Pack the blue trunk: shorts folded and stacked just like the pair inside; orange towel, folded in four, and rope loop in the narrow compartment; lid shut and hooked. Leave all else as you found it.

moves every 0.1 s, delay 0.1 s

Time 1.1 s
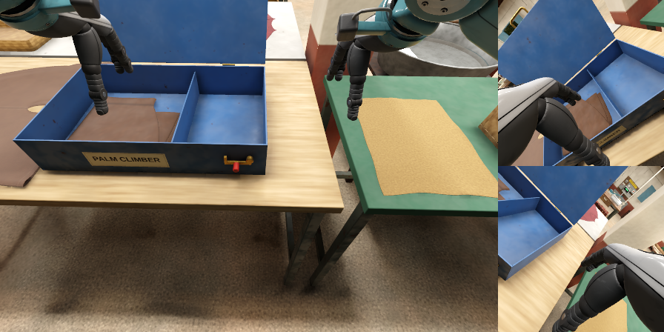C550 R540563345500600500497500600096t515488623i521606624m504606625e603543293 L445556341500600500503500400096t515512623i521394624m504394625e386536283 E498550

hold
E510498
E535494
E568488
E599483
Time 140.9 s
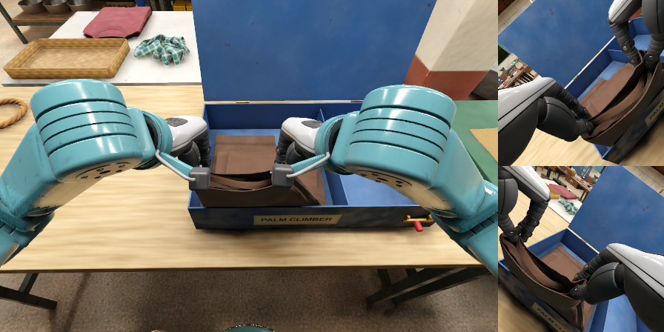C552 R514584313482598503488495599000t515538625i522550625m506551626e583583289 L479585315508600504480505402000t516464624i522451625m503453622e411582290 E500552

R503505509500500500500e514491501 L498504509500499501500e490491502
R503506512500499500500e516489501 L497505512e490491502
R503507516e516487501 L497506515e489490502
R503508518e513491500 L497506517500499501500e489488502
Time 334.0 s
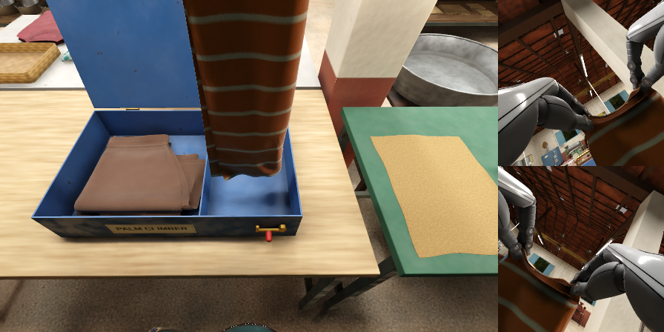C552 R514502333472547583496413548000t515543625i522550626m505551625e585541303 L484502333529547583496588452000t517460626i522447626m504452626e412541304 E500552

R500499500501500500500
R500500500
hold
hold
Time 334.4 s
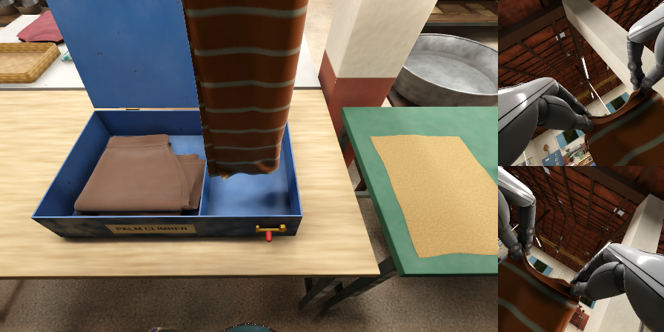C552 R514501333472546584497412547000t515543625i522550626m505551625e585541303 L484500333529546584497588453000t517460626i522447626m504452626e412541305 E500552

hold
B496500500
B487500500
B474500499
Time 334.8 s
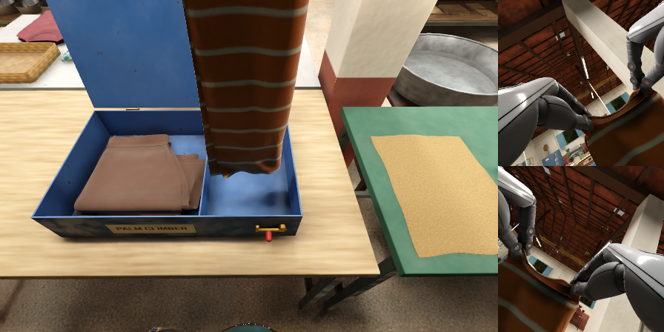C552 R513501333472546584497412547000t515543625i522550626m505551625e585541303 L484501333529546584497588453000t517460626i522447626m504452626e412541304 E500552

B460500499
B450500499
B443500499
B440500499
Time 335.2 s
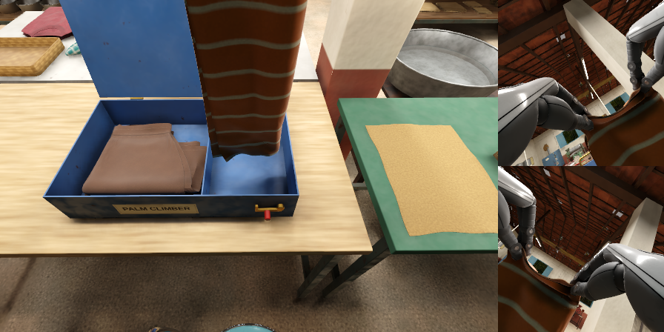C552 R513501333472546584497412547000t515543625i522550626m505551625e585541303 L484501333529546584497588453000t517460626i522447626m504452626e412541304 E500552

B441500499
B445500499
B452500499
B462500499
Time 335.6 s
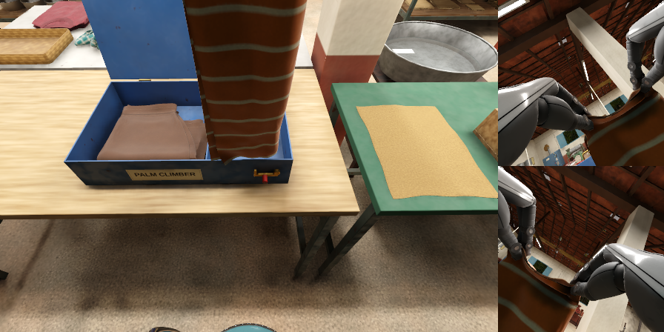C552 R513500333472545585497412546000t515543625i522550626m505551625e585541304 L484500333529546584497588453000t517460626i522447626m504452626e412541305 E500552

B474500499
B487500499
hold
hold
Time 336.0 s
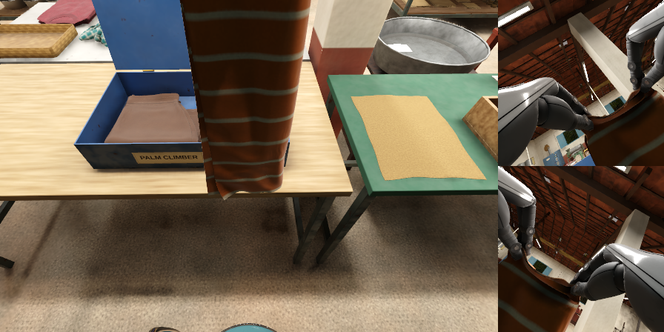C552 R513500333472545585497411546000t515543625i522550626m505551625e585541304 L484500333529546584497588453000t517460626i522447626m504452626e412541305 E500552

hold
hold
hold
hold
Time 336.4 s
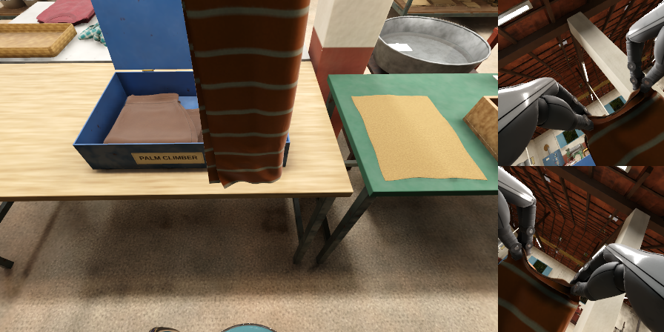C552 R513501333472546584497412547000t515543625i522550626m505551625e585541303 L484500333529546584497588453000t517460626i522447626m504452626e412541305 E500552

hold
hold
hold
hold
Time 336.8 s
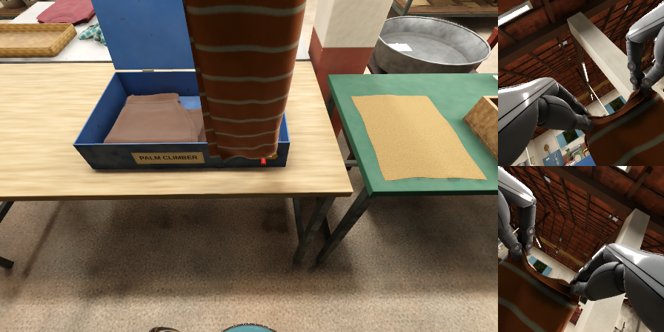C552 R513501333472546584497412547000t515543625i522550626m505551625e585541303 L484501333529546584497588453000t517460626i522447626m504452626e412541305 E500552

hold
hold
hold
hold
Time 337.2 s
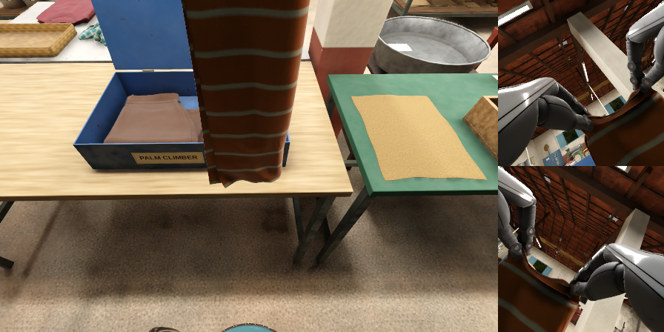C552 R513501333472546584497412547000t515543625i522550626m505551625e585541303 L484501333529546584497588453000t517460626i522447626m504452626e412541305 E500552

hold
hold
hold
hold
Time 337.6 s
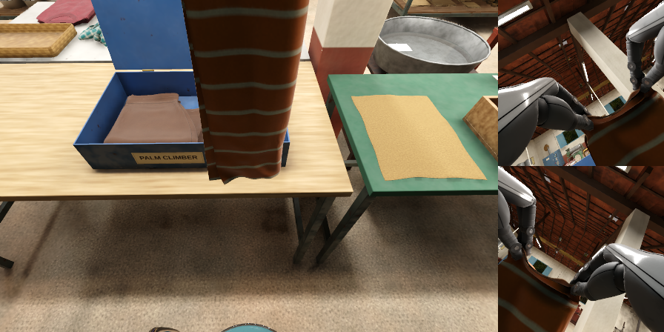C552 R513501333472546584497412547000t515543625i522550626m505551625e585541303 L484501333529546584497588453000t517460626i522447626m504452626e412541305 E500552

hold
hold
hold
hold
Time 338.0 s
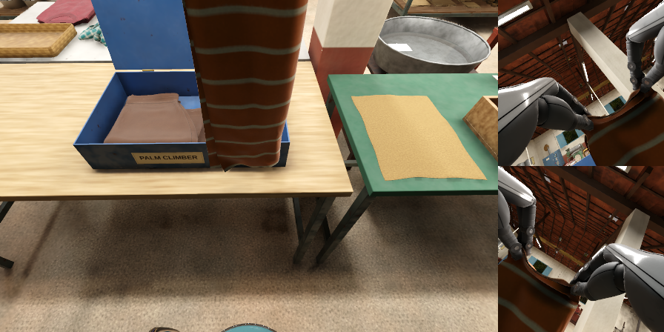C552 R513501333472546584497412547000t515543625i522550626m505551625e585541303 L484501333529546584497588453000t517460626i522447626m504452626e412541305 E500552

hold
hold
hold
hold
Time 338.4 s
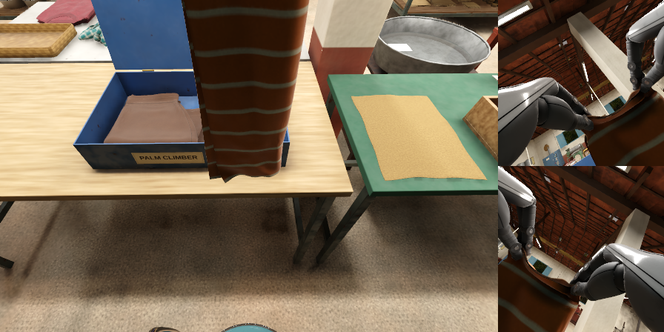C552 R513501333472546584497412547000t515543625i522550626m505551625e585541303 L484501333529546584497588453000t517460626i522447626m504452626e412541305 E500552

hold
hold
hold
hold
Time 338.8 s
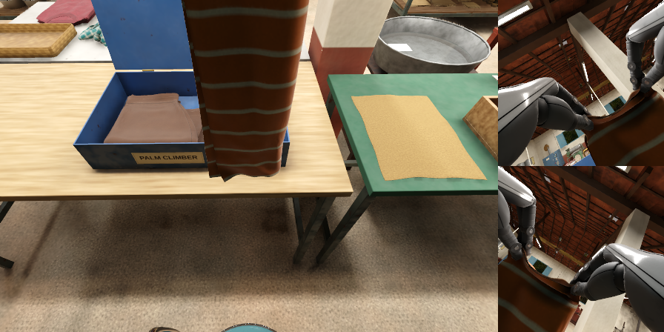C552 R513501333472546584497412547000t515543625i522550626m505551625e585541303 L484501333529546584497588453000t517460626i522447626m504452626e412541305 E500552

hold
hold
hold
R500504499499500500500 L500504499499500500500
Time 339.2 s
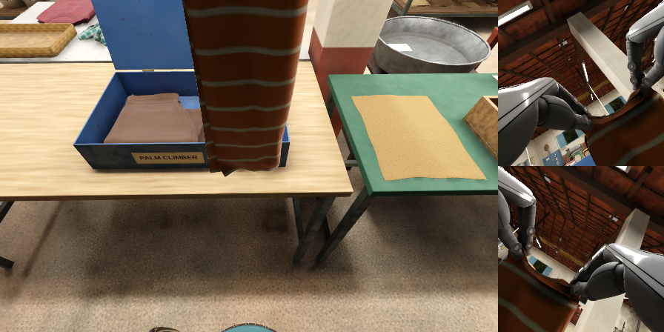C552 R513501333472546584497412547000t515543625i522550626m505551625e585541303 L484501333529546584497588453000t517460626i522447626m504452626e412541305 E500552

R500509498497500500500 L500509498497500500500
R501515497494500499500 L501515497494500500500
R501520496493500499500 L501520496493500501500
R501525496491500499500 L501525496491500501500
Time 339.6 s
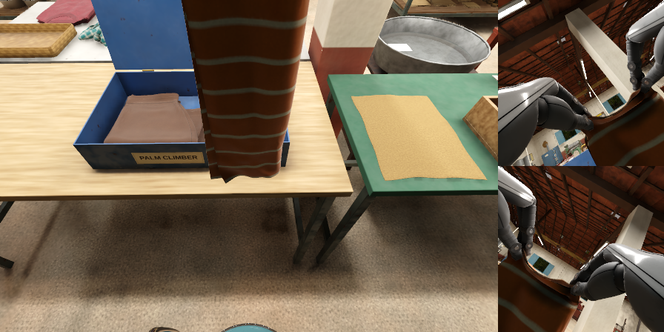C552 R514504332472549582496414551000t515543625i522550626m505551625e585542303 L484504332529549582497586449000t517460626i522447626m504452626e413542305 E500552

R501529495490500499500 L501529495490500501500
R501530495489500499500 L501530496489500501500
R501530496489500499500e501511499 L501530496489500501500
R500529497489500499500e502511498 L501529497489499500500e501509500
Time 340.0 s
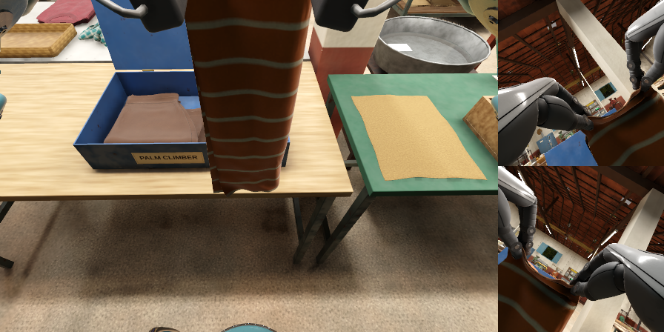C552 R514516330472561575496422562000t515543625i522550626m505551625e585547303 L484516330528561574495578438000t517460626i522447626m504452626e414547305 E500552

R500530498489500499500 L501530498489499500500
R500530499490500499500 L500530499490500501500
R500531500490500500500 L500531499490500501500
R500531500490500500500 L500531500490500501500
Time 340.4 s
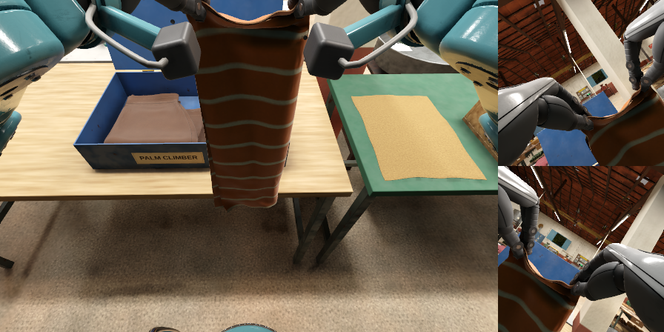C552 R514529329473572564494432573000t515544625i522550626m505551625e585553302 L484529329527572564495568427000t517459626i522447626m504452626e414552304 E500552

R500531500490500499500 L500531500490500501500
R500531500490500499500 L500531501491500501500
R500531501491500499500e505514494 L500531501491500501500
R500531501491500499500e506514493 L500531501490500500500
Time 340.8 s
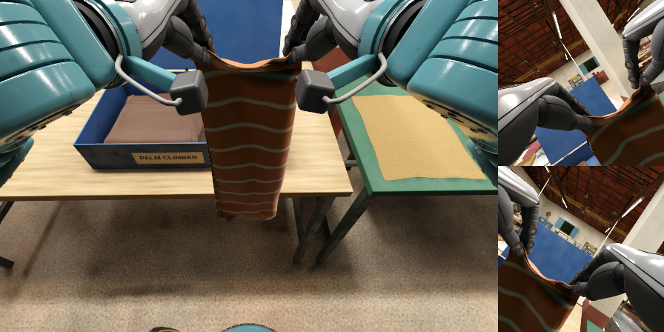C552 R514543328473580553494443582000t515544624i522550626m505551625e586561300 L484543328526580554494557418000t517459626i522447626m504452626e413560302 E500552

R500531501491500499500 L500531500490500500500
R500531501491500499500 L500531500491500501500
R500531500491500499500 L500531500491500501500e494514492
R500531500491500499500 L500531501491500501500e493513491
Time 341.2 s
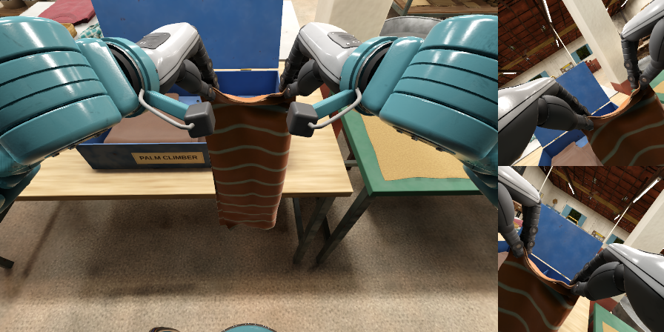C552 R514556328474587543493454589000t515544624i522550626m505551625e588567296 L484556328525587542494545411000t517459626i522447626m504452626e412567299 E500552

R500531500491501499500 L500531501491500500500e494514490
R500531500491501500500 L500531500491500500500e495515490
R500532500491500500500 L500531499492500500500e495514490
R500532500492500499500 L500531500492500501500
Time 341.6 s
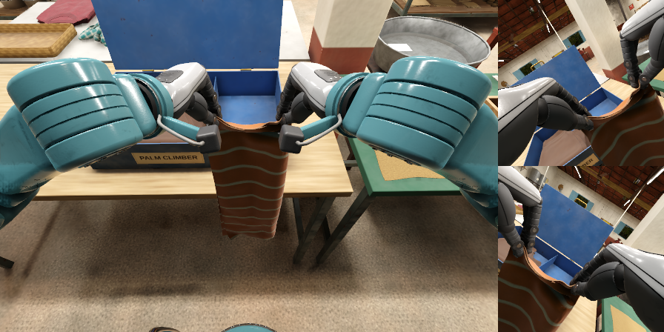C552 R514570328475592531494466594000t515544624i522551626m505551625e589573293 L484570328525592531493533406000t517459626i522447626m504452626e409573295 E500552

R500531499492500499500 L500531500492500501500
R500528499493500500500 L500529499493500501500
R500524499494500500500 L500525499494500500500
R501518500495500499500 L500518500495500500500
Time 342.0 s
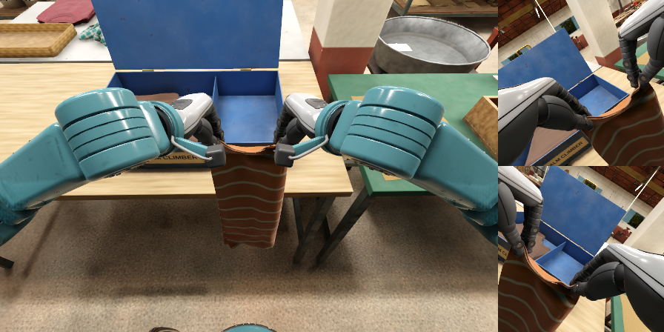C552 R514583327476595520493478597000t515544624i522551626m505551625e591579288 L484583327524595520493523403000t517459626i522447626m504452626e407579290 E500552

R500513500496500499500 L500512500496500500500
R500507500498500500500 L500507500
hold
hold
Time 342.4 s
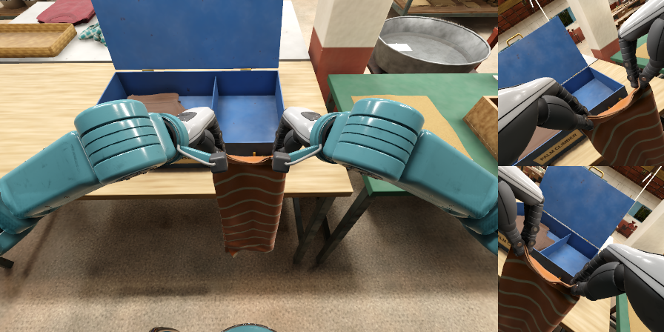C552 R514589327477596515493483598000t515544624i522551626m505552625e592581286 L484589327524596515493517402000t517459626i522447626m504452626e407581288 E500552

hold
hold
hold
R500502500e498504499 L500502500e502506499
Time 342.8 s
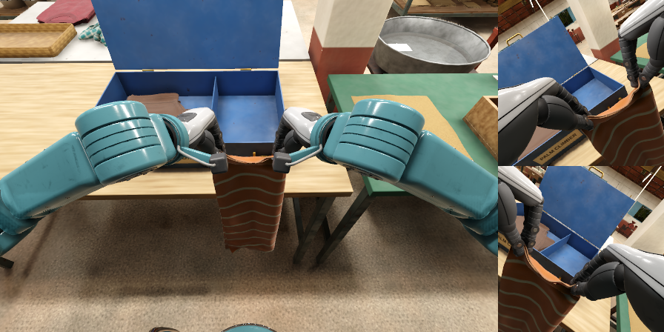C552 R514589327476596515493483598000t515544624i522551626m505552625e592581286 L484589327524596515493517402000t517459626i522447626m504452626e407581288 E500552

R500509501e491523496 L500509500e510525495
R500518501e483542493 L500518500e518543492
R500524501e479550492 L500523501e521551491
R500523500e479547493 L500522501e522548492
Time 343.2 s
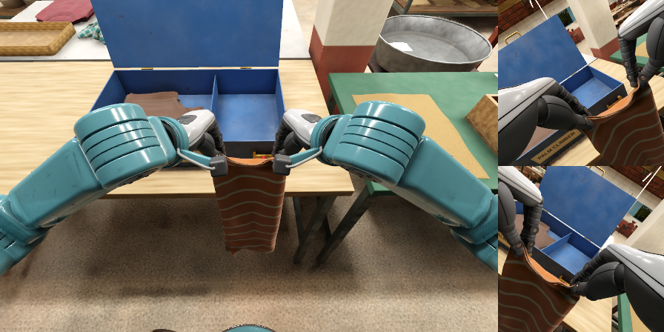C552 R514589326476596515493483598000t515544624i522551626m505552625e588587283 L484589326524596515493517402000t517459626i522447626m504452626e410587285 E500552

R500517499e478541494 L500517499e523541493
R500508499e479530493 L500509498e522530492
Re485515494 Le515515493
hold
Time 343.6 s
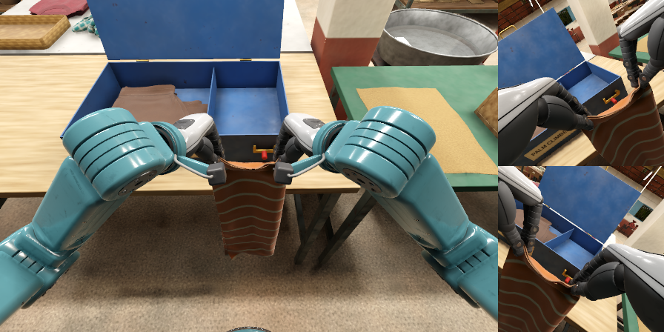C552 R514588323476596515493483598000t515544624i522551626m505552625e580596277 L484588323524596515493517402000t517459626i522447626m504452626e419596279 E500552

hold
hold
hold
L500500500
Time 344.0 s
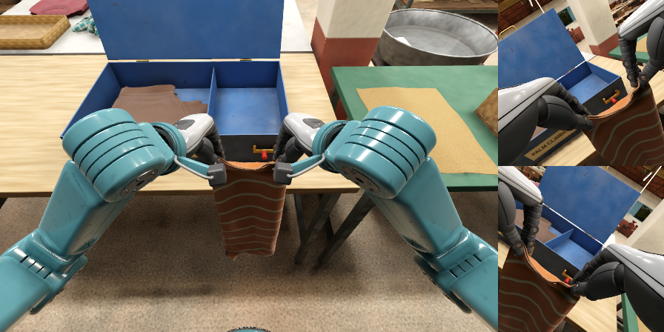C552 R514588323476596515493483598000t515544624i522551626m505552625e578597277 L484588323524596515493517402000t517459626i522447626m504452626e421598278 E500552

B502500500
B510500500
B522500500
B535500500
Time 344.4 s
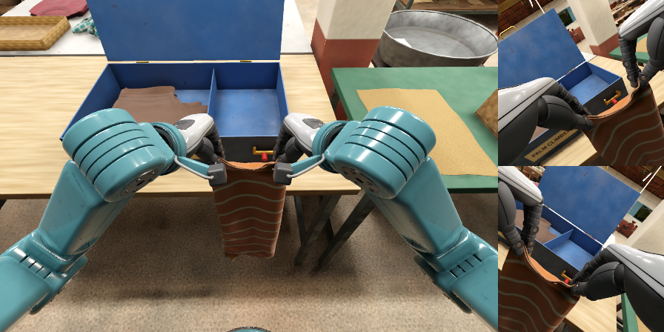C552 R514588323476596515493482598000t515544624i522551626m505551625e578597276 L484588323524596515493518402000t517459626i522447626m504452626e421598278 E500552

B546500500
B554500500
B559500501
B561500501
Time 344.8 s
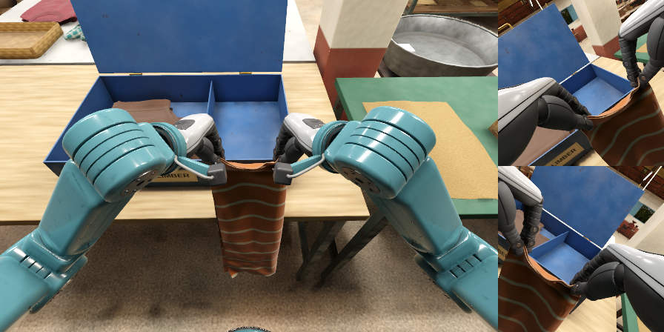C552 R514588323476596515493483598000t515544624i522551626m505551625e578597273 L484588323524596515493517402000t517459626i522447626m504452626e421598275 E500552

B559499500
B554499500
B546500500
B535500500
